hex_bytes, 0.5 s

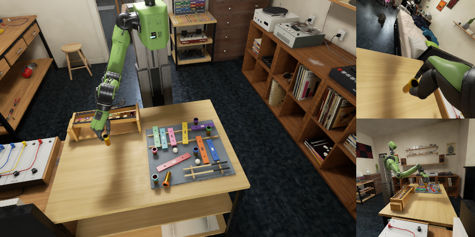R -382 764 720, -3 100 4, -41 2 -91, 14, tips 15 27 124, 15 66 125, 7 45 63, -10 43 56. Base. Camera 981, -2 68 74, 100 3 0

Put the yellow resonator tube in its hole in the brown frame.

8088048028028067F2FFF800800800800800800800800800800800800800800607
